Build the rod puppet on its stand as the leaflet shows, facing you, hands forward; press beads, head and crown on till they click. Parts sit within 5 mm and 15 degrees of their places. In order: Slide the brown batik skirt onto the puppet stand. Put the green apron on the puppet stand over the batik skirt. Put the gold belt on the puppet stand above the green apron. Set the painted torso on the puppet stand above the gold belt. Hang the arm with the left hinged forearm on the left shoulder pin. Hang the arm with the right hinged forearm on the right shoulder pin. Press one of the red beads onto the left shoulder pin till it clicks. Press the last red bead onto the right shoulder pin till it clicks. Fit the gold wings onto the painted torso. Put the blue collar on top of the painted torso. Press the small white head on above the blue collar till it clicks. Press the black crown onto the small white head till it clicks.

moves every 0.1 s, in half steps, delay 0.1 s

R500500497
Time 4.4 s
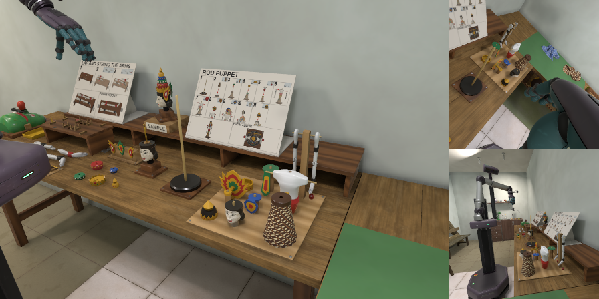C525 R390527484500600500595500469096t515488623i521606624m504606625r487607622l472604602e359459403

B503499502
B512496506
R502498496 B525493512
B537490519
B547487524
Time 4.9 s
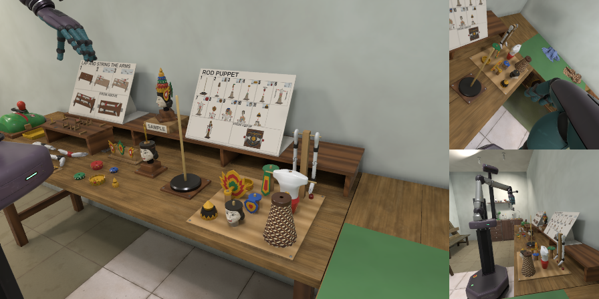C525 R395527481500600500596500472096t515488623i521606624m504606625r487607622l472604602e366459398

B554485528
B560483530
B563483532
B563483532
B560484531
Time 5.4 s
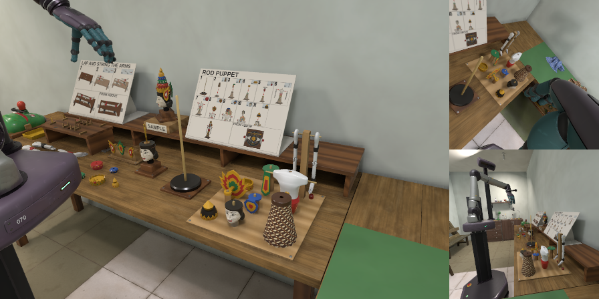C525 R413527468500600500599500483096t515488623i521606624m504606625r487607622l472604602e394459384

B555485528
B548487525
B539489520
B527492514
B515495508
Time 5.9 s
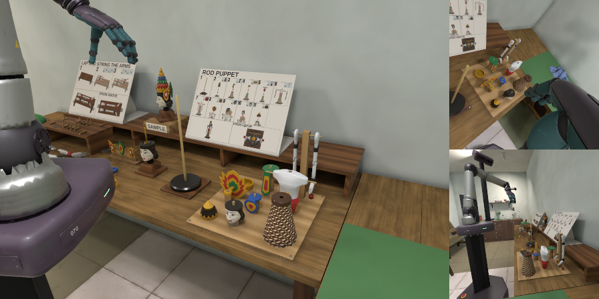C525 R427527461500600500600500491096t515488623i521606624m504606625r487607622l472604602e413459376

hold
hold
hold
hold
hold
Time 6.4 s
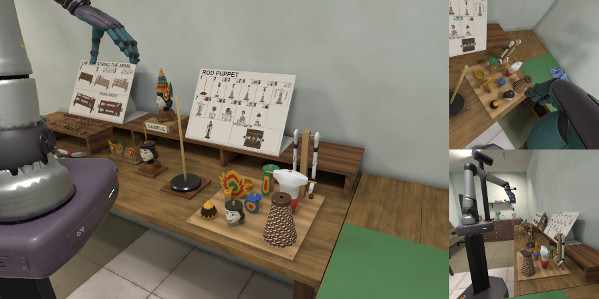C525 R428527461500600500600500492096t515488623i521606624m504606625r487607622l472604602e416459375

hold
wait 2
Ri499500500m500495500r500499500
Ri497500500m500471496r500482501l500495503
Ri495500500m501447477r501452490l503467506
Rm502449460r502439461l507440489
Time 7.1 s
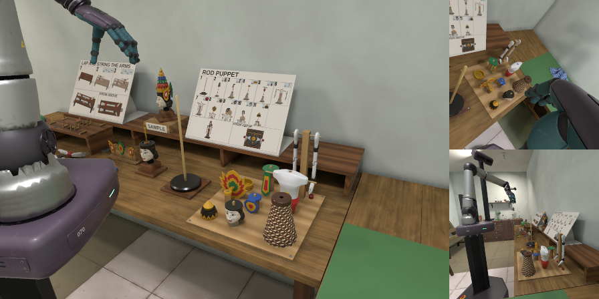C525 R428527461500600500600500492096t515488623i520606624m504595625r487601622l472603603e416459374

Ri497500500m502471457r502459450l507444459
Rm501491473r501485463l502473455
Rm500499490r501498482l501496474
Rm500499497l500501491
R503500497t500504501i500493501r500500496l501501496
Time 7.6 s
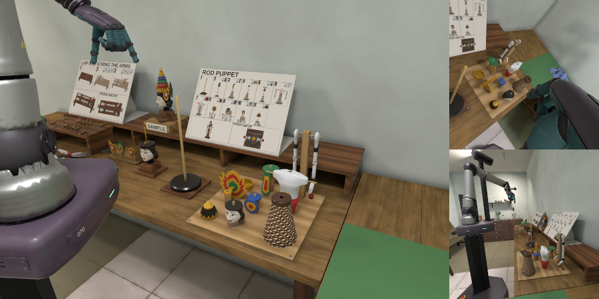C525 R428527461500600500600500492072t515488623i515605624m506544576r490540570l478538564e416459374

R517502489503502500500t500512501i500484501
R540506479506506500500t500514501i500485501
R572512466510510499500t500513500i500494500
R596520457511514498500t500503500i500496500
R612524450514516498500t500514500i501482499m500500498r500500498l500500498
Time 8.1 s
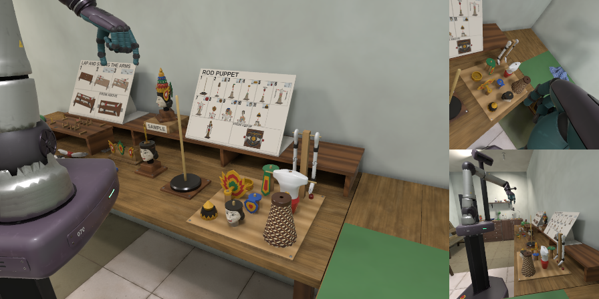C525 R434528458500600503599500489049t515503624i515589625m506543575r490540566l479539560e417459371

R618526447514518498500t500508500i500494500m500500499r500500499l500500499
R621526448514518498500t500501500i500504500
R619528449516518496500m500500501r500500501l500500501
R621528450516518496500
R622526452514520495500
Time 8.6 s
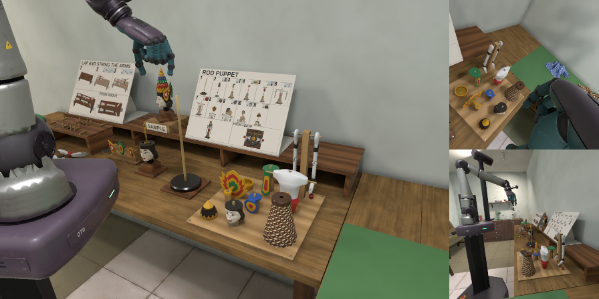C525 R460534448502599513597501476041t515509625i515585625m506543574r490540565l479539559e417458361

R622526452514520495500
R622528455514520492500
R619530455514520492500
R619532455514520492500
R618534456513520493500
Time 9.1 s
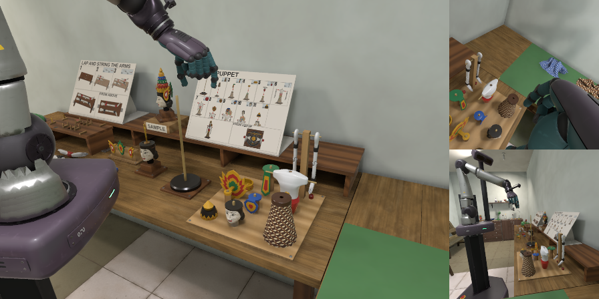C525 R488541439509597523592501462043t515507625i515587625m506543574r490540566l478539560e418458362

R618538456513520493500
R615544456512518492500
R613548454513518491500
R611554454513518491500
R606558456512520492500
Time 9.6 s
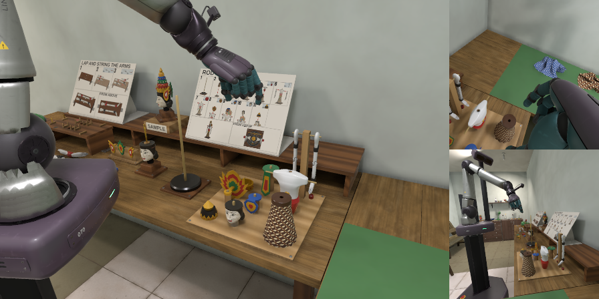C525 R517551429518593532585501448043t515507625i515587625m506543574r490540566l478539560e426460375

R595566458509518492500
R580568463509518492500
R555562474507514493500
R530548485506510495500
R510530493
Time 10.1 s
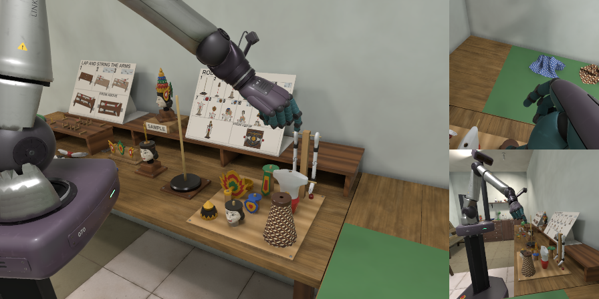C525 R536565421527590535578501437043t515507625i515587625m506543574r490540566l478539560e437465389

hold
hold
hold
hold
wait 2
R496496498
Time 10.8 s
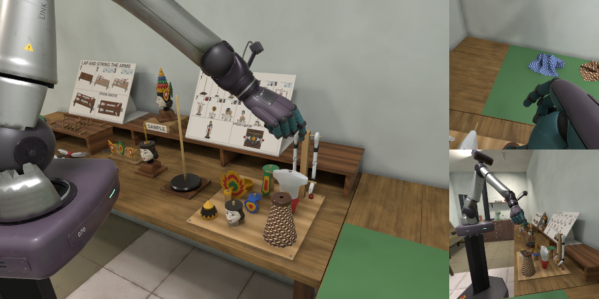C525 R536568421529589535577500436043t515507625i515587625m506543574r490540566l478539560e437466391

hold
hold
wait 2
R497504497
R497516497e500518503
R497532497e499534501
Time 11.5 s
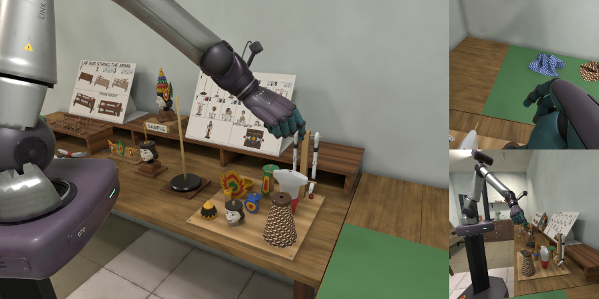C525 R536569421529589535577500436043t515507625i515587625m506543574r490540566l478539560e437467391

R499546499e500550503
R499558499e501554507
R499558499e503556509
R497558497e503554506
R497552497e500552503
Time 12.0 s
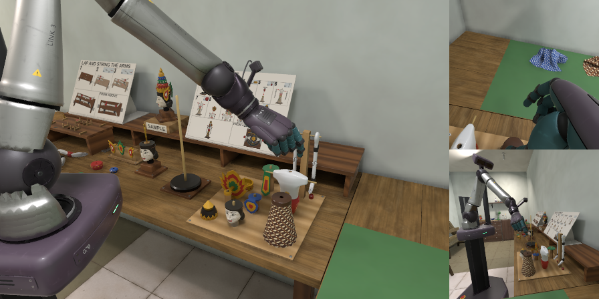C525 R536581421529589535577500436043t515507625i515587625m506543574r490540566l478539560e437478392

R497550497e501552501
R499548499e500550500
R499548499e500550500
R499546499e500550500
R497546497e499550499
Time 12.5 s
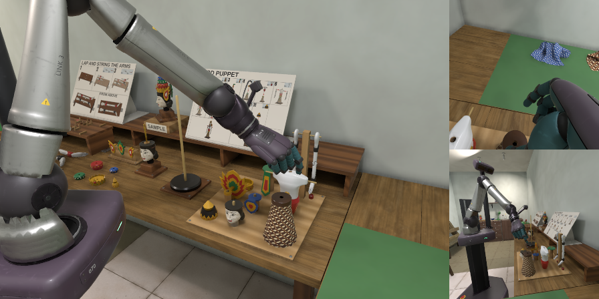C525 R536591421529589535577500436043t515507625i515587625m506543574r490540566l478539560e437487393

R497548497e499550499
R497548497e500550500
R499548499e500550500
R499540499e499548496
R499530499e496540490
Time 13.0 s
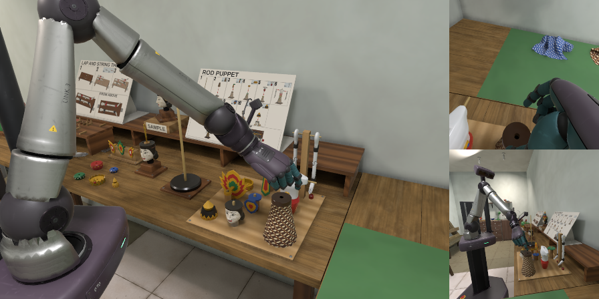C525 R536602421529589535577500436043t515507625i515587625m506543574r490540566l478539560e437498392

Re497524491
hold
hold
hold
hold
R496514501
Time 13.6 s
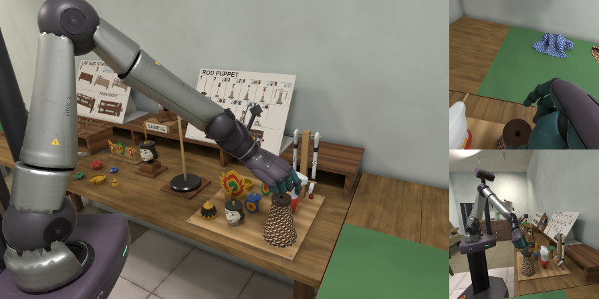C525 R536605421529589535577500436043t515507625i515587625m506543574r490540566l478539560e437503391

R493528501
R493542501499500499500
R494544500
R497538500
R497528500
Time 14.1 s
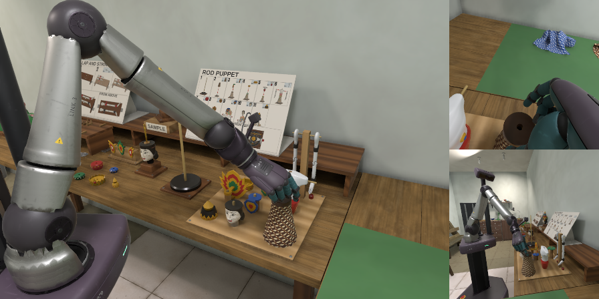C525 R536611421529589535577500436043t515507625i515587625m506543574r490540566l478539560e438506397

R499516499
hold
hold
Rt500506500i500494500
Rt500512500i500488500
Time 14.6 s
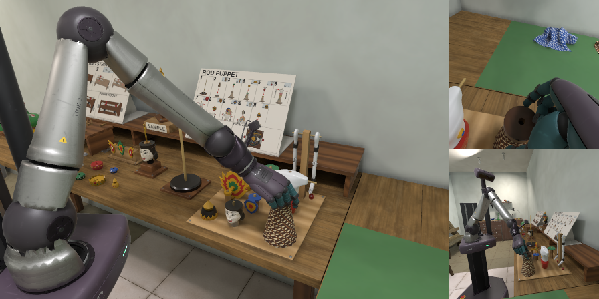C525 R536615422529589535577500436043t515507625i515586625m506543574r490540566l478539560e438508401

Rt500511500i500488500
Rt500509500i500495500
Rt500502499i500496499
Rt501512498i501486498m500500497r500500498l501500498
Rt502521496i503476495r500500497
Rt502524495i503475494m500500497r500500497l501500497
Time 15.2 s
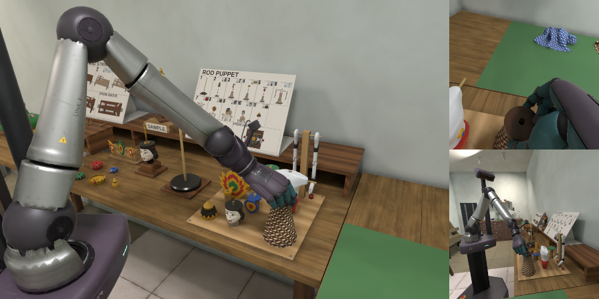C525 R536615422529589535577500436030t515516624i515577625m506543574r490540565l479539559e438508401

Rt502527494i503474494m500500497r500500497
Rm500500497r500500497l501500497
Rm500500497r500500497
Ri502474493m500500497r500500497l500500498
Rm500500497r500501497l500500498
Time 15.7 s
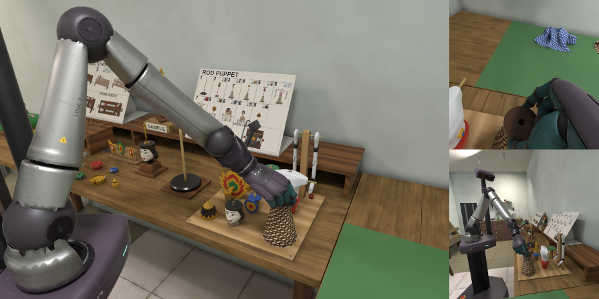C525 R536615422529589535577500436028t515516624i516576625m506543568r490540560l479540555e438508401

hold
R497494497m500500497r500501498l500501498
R496478498
R493456501501498499500
R483428514501496499500m500501499r500501499l500501499
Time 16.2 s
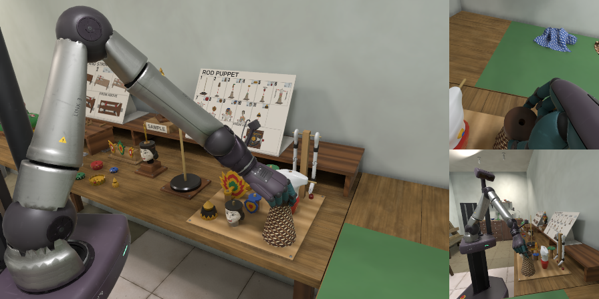C525 R535614422529589534577499436029t515516624i514575625m506543564r490541557l478540552e438508400

R467408526500494500500
R452396539500492500500
R445394546500490500500m500501500r499502499
R440394550500488500500
R440396553500488500500
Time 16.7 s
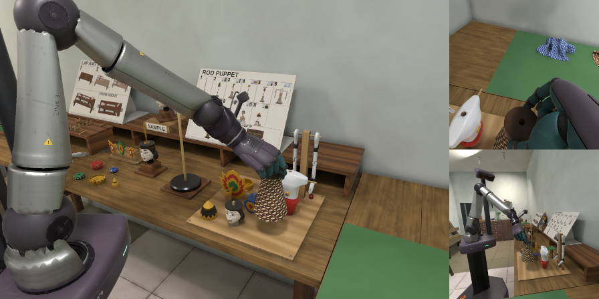C525 R528595428528589536580499440029t515516624i514575625m506545563r490542556l478541551e430500384

R440396553500488500500
R439398555501488501500
R439398555501488501500
R437398556500488500500
R439400557500488500500
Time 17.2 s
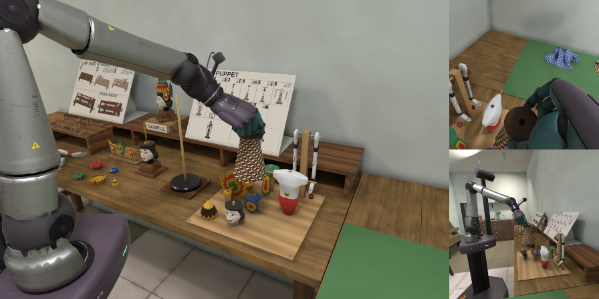C525 R513570441524589539586500448029t515516624i514575625m506545563r490543556l478541551e421496369

R437400559500488500500
R436402560500488500500
R436404560500488500500
R434406561500488500500
R433408563501488501500
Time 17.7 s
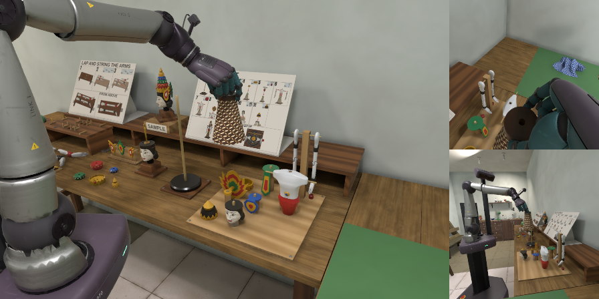C525 R501550453521589540589499455029t515516624i514575625m506545563r490543556l478541551e419496367

R431410567500488500500
R428414570500488500500
R425422572500488500500
R424428574501488501500
R421438579501488501500
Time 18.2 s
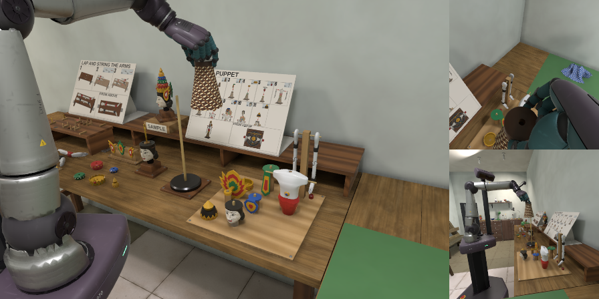C525 R485531469517589542593499464029t515516624i514575625m506545563r490543556l478541551e420497372

R416450583500490500500t501527494
R415470588500490500500
R416490583500490500500
R431514570500492500500
R447536552501494499500
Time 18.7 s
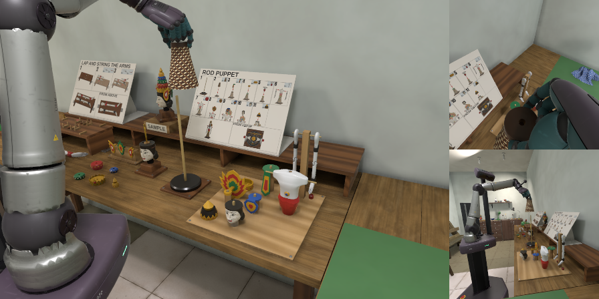C525 R467522488513589543596500471029t514516624i514576625m506545563r490543556l478541551e420500386

R469560531503494500500
R485578514
R496594501
R500606497500500500500
R500610497
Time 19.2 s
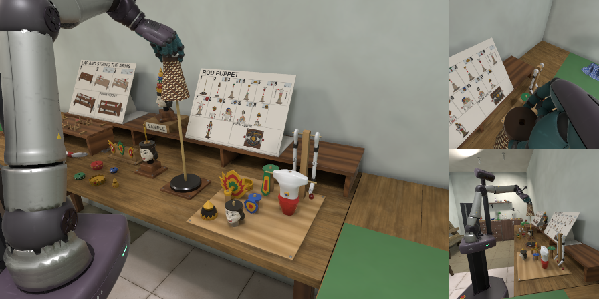C525 R459535495512589544597500475029t514516624i514576625m506545563r490543556l478541551e419500389

R500604497
R499582496
R500556494
R500530497
hold
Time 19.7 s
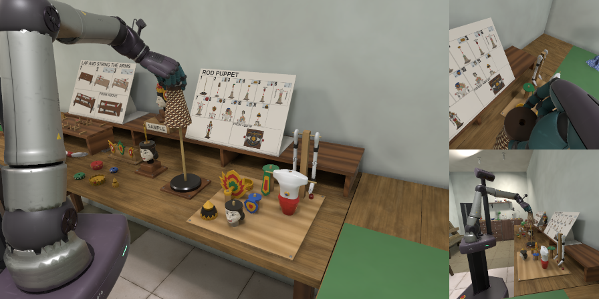C525 R459556495512589544597499475029t514516624i514576625m506545563r490543556l478541551e419500389

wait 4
R500498497
R502498496
hold
hold
hold
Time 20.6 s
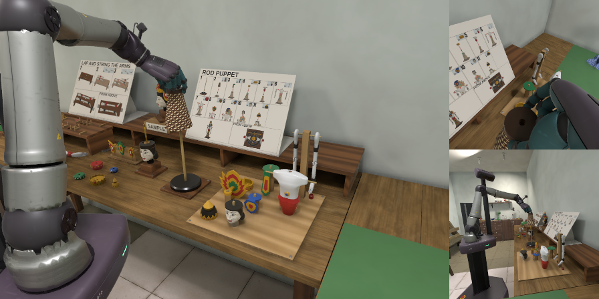C525 R460557495512589544597500475029t514516624i514576625m506545563r490543556l478541551e419501389

R501506499
R504512499
R504518499
R503520497
R500522497
R500522497
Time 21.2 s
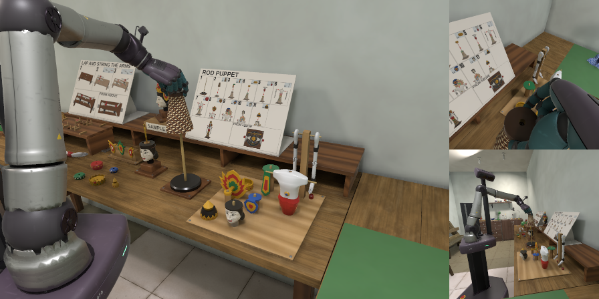C525 R460561495512589544597500475029t514516624i514576625m506545563r490543556l478541551e419501390

R499528499
R499534499
R500556497
R500580497
R499600499
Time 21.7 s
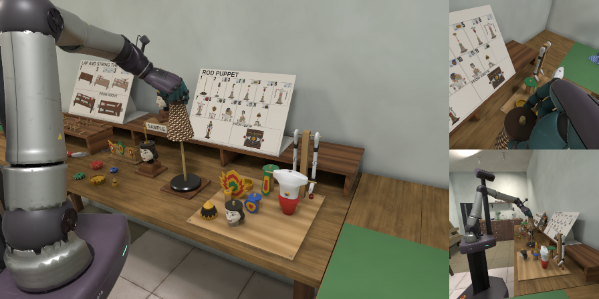C525 R460568495512589544597499475029t514516624i514576625m506545563r490543556l478541551e419501391

R499608499
R500610497501500501500
R500612497e490522548
R499608496
R497600497
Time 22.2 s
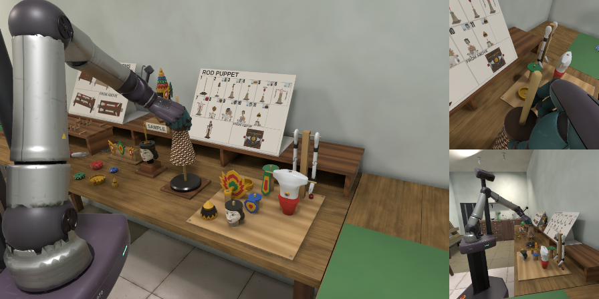C525 R461592495512589544597500475029t514516624i514576625m506545563r490543556l478541551e419505400

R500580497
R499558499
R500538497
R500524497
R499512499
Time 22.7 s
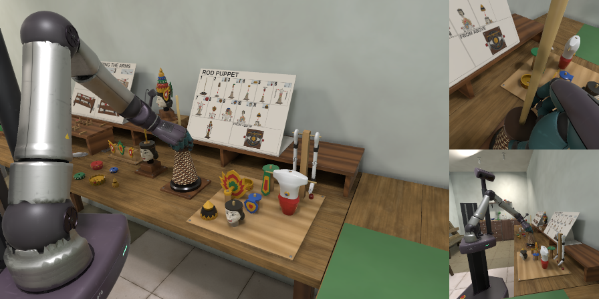C525 R460609495512589544597500475029t514516624i514576625m506545563r490543556l478541551e417510408

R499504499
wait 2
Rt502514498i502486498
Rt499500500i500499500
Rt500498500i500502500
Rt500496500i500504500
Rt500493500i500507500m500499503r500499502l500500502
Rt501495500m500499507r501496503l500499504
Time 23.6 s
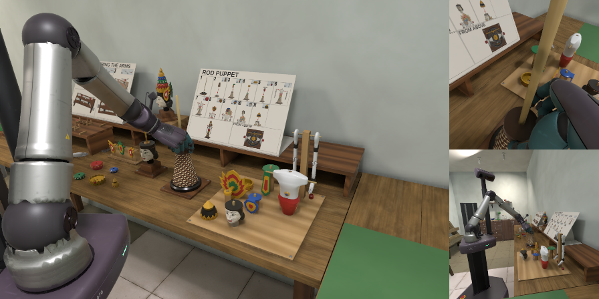C525 R460611495512589544597500475035t514513624i514579625m506545563r490543556l478541551e417510409

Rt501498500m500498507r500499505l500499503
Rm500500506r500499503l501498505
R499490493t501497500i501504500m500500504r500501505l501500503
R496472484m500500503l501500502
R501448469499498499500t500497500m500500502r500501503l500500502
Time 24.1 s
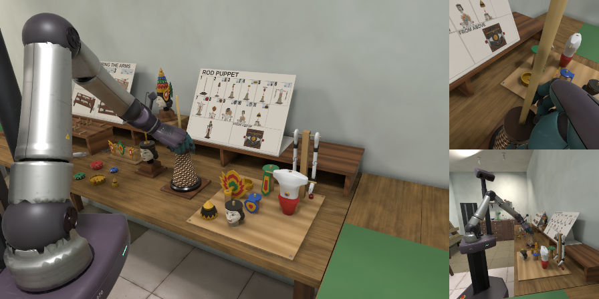C525 R460610495512589544597500474042t515508625i515586626m506544573r490541563l478540557e417509408

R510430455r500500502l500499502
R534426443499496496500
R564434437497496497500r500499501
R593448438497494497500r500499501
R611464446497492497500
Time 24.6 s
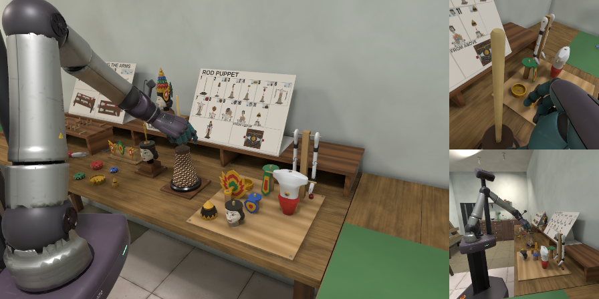C525 R467596484512589543597498477045t515506625i515588625m506544574r490541565l478539559e419502393

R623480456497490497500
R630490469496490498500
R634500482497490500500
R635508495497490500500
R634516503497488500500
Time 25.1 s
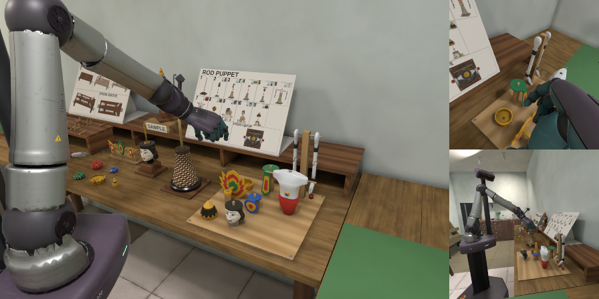C525 R492593477510590542599497484045t515505625i515588625m506544574r490540566l478539559e425501391

R633526510497488500500
R630536516496488501500
R625548517496488501500
R614560514496488501500
R597570510497488503500
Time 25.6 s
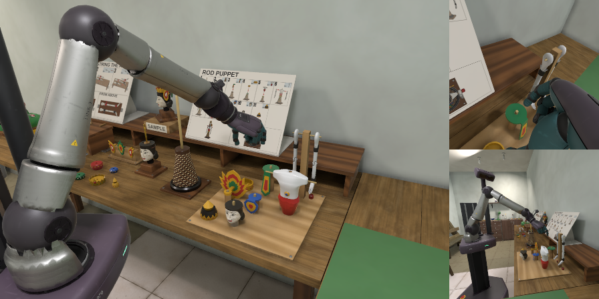C525 R524601480505592539600497494045t515505625i515588625m506544574r490540566l478539559e447511401

R570568508499490501500
R544558506499492501500
R517540503
hold
R497506500
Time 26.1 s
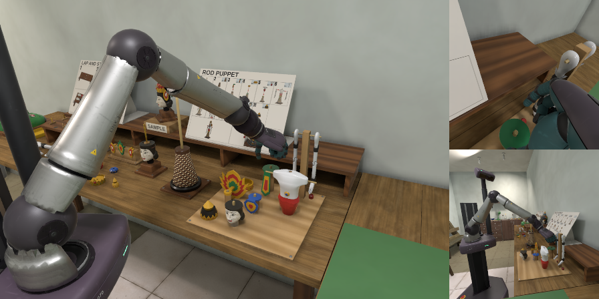C525 R537613482501593537600499500045t515505625i515588625m506544574r490540566l478539559e458519405

R497500500
hold
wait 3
R496496498
hold
hold
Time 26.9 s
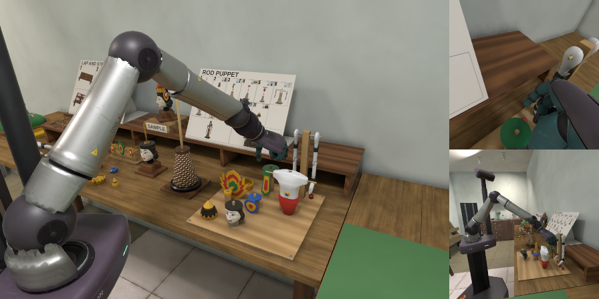C525 R537614482501593537600499500045t515505625i515588625m506544574r490540566l478539559e458520405

hold
R497512500
R496526498
R496540498
R497542497
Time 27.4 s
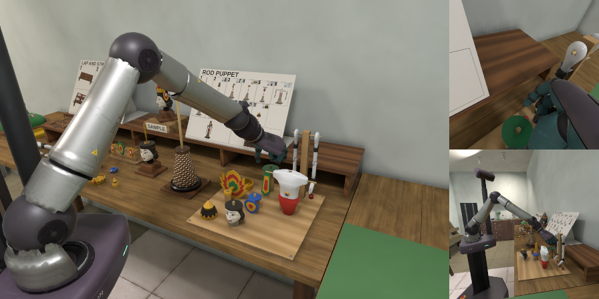C525 R536617482501593537600499500045t515505625i515588625m506544574r490540566l478539559e457520407

R497538497
R497526497
R497514497
hold
hold
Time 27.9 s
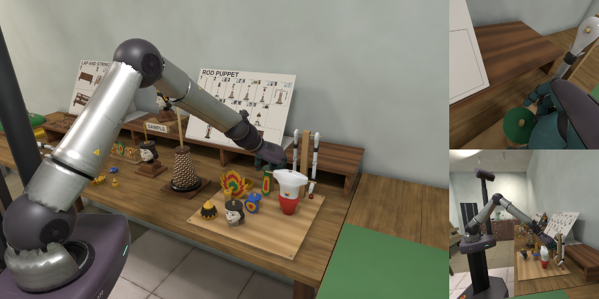C525 R536624482501593537600499500045t515505625i515588625m506544574r490540566l478539559e457523411

R499498499t500505500i500494500
Rt500511500i500488500
Rt500511500i500488500
Rt500510500i500495500
Rt500500499
Rt501505499i501491499m500500498r500500498l501500498
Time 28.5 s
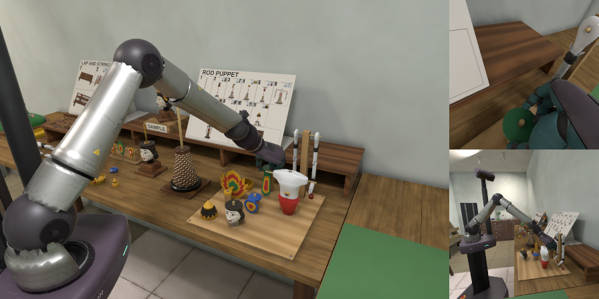C525 R536624482501593537600499500033t515513625i515579626m506544574r490540566l478539559e457524411

Rt501511499i501485498m500500497r500500497
Rt501513499m500500497r500500497l501501497
Rt501515498i501484497m500500497r500500497
Rt501515498m500500497r500500497l501500498
Rm500500497r500500497l500500498
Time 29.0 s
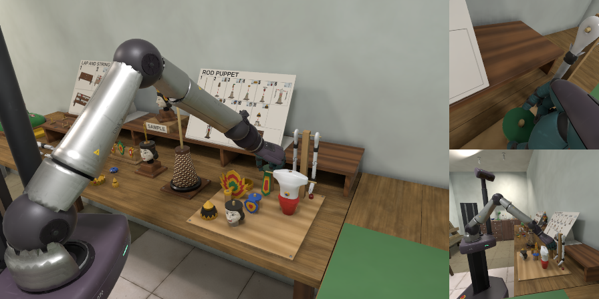C525 R536624482501593537600499500032t515514624i515578625m506544570r490540562l479540556e457524411

Rm500500497r500500497l500500498
hold
Rm500500497r500501497l500501498
R497494497
R497478497m500501497l500501498
R496458498r499501499
